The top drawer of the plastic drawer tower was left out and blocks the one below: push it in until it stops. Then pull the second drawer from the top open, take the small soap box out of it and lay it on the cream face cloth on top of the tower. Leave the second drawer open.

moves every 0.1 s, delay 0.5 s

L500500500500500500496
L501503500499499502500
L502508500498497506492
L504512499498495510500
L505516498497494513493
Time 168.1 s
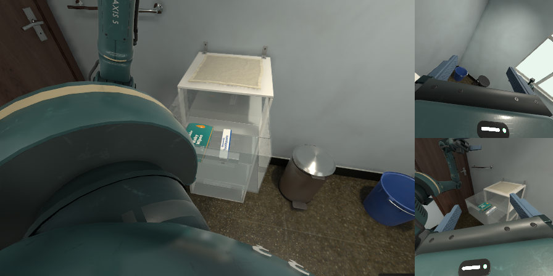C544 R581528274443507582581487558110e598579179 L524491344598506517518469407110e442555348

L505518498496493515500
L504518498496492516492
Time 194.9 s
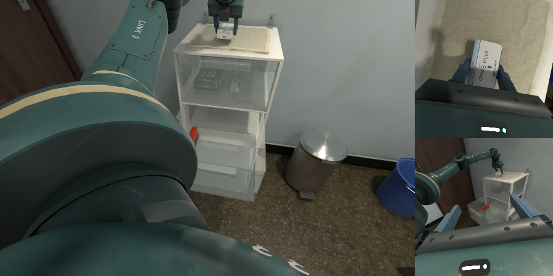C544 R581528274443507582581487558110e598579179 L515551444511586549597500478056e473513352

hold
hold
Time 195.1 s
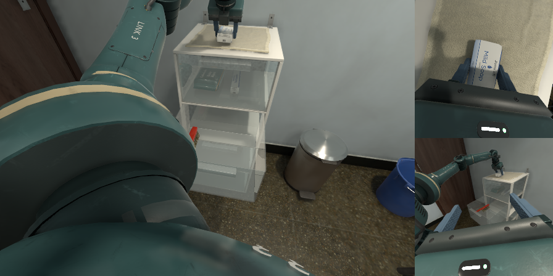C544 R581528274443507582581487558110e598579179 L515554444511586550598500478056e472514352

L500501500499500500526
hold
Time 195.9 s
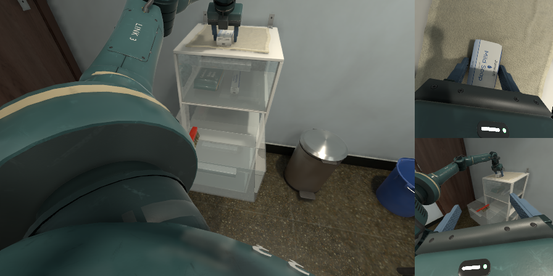C544 R581528274443507582581487558110e598579179 L515556444512586550598500478075e471514352

L498478492
L498474490500500500503
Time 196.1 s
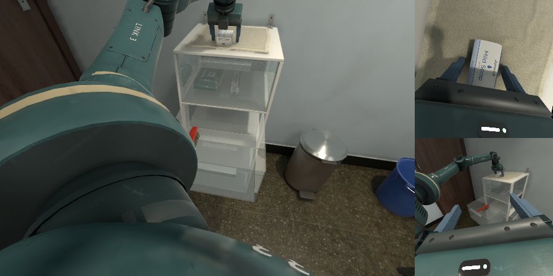C544 R581528274443507582581487558110e598579179 L515555444512586550598500478082e471514352

L498469488500500501513
L497465486
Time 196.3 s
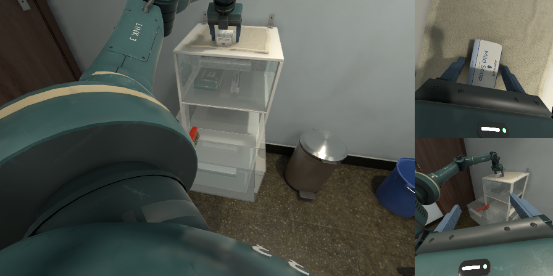C544 R581528274443507582581487558110e598579179 L515555444512586550598500478082e471514352

L497464485500500500514
L497466486
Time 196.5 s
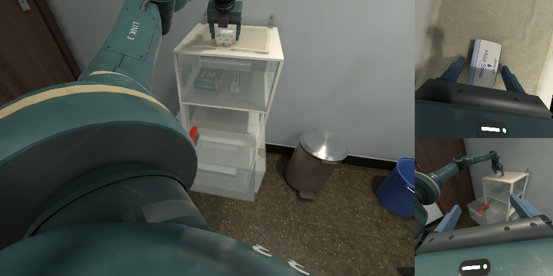C544 R581528274443507582581487558110e598579179 L514552443512586550598499478082e469513352

L497472489500500500506
L498480492
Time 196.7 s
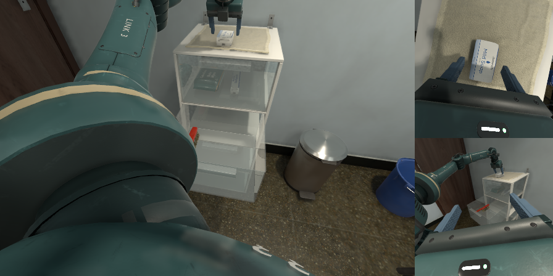C544 R581528274443507582581487558110e598579179 L514546441512586550598500478088e467510351

L499488495
hold
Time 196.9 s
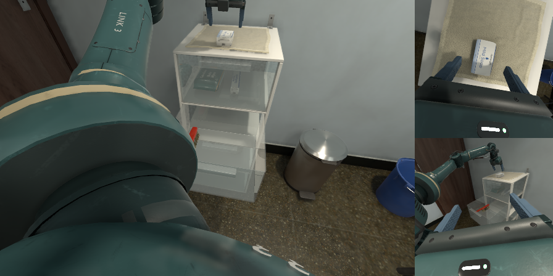C544 R581528274442507582581487558110e598579179 L513537437511586550598500478100e465506349

hold
hold
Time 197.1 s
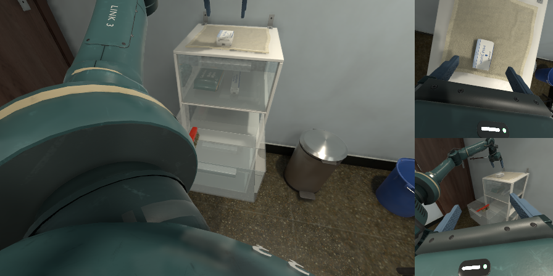C544 R581528274442507582581487558110e598579179 L512530434511586550598500478110e464503348

hold
hold
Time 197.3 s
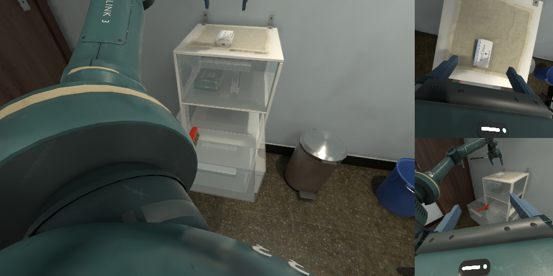C544 R581528274442507582581487558110e598579179 L512526433511586550598500478110e464502347

hold
hold
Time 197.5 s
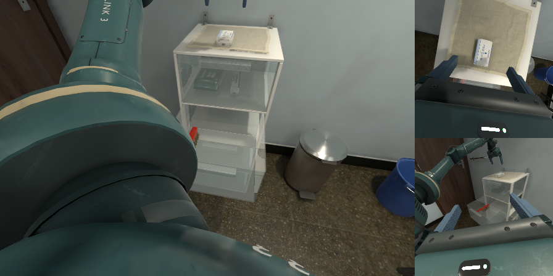C544 R581528274443507582581487558110e598579179 L512526432511586550598500478110e464502347

hold
hold
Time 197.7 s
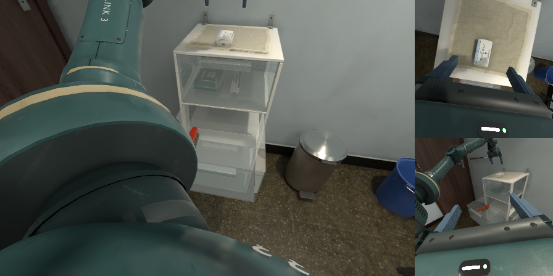C544 R581528274443507582581487558110e598579179 L512526433511586550598500478110e464502347

hold
hold
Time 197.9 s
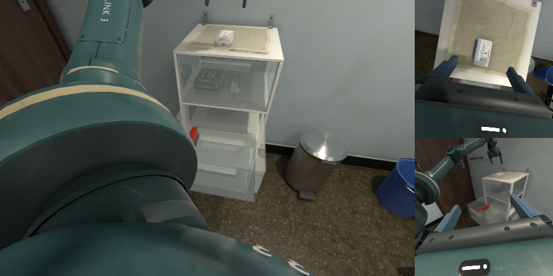C544 R581528274443507582581487558110e598579179 L512526433511586550598500478110e464502347

hold
hold
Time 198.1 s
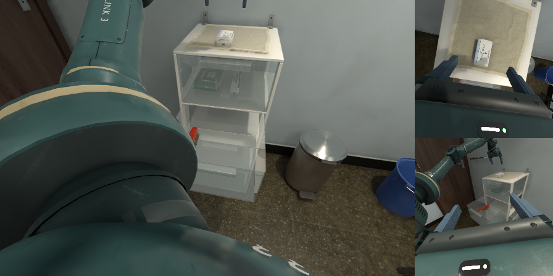C544 R581528274443507582581487558110e598579179 L512526433511586550598500478110e464502347

hold
hold
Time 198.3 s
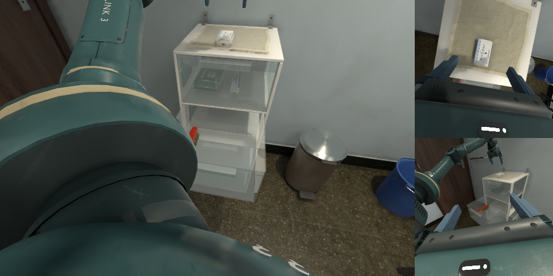C544 R581528274443507582581487558110e598579179 L512526433511586550598500478110e464502347

hold
hold
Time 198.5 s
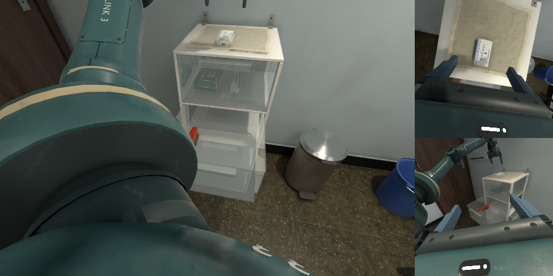C544 R581528274443507582581487558110e598579179 L512526433511586550598500478110e464502347

hold
hold
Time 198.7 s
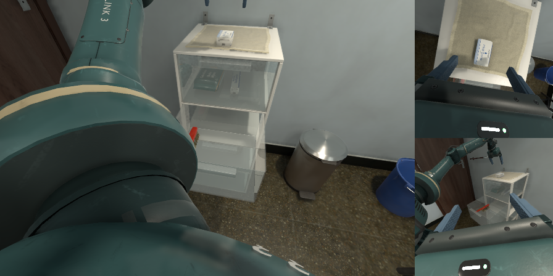C544 R581528274443507582581487558110e598579179 L512526433511586550598500478110e464502347

hold
hold
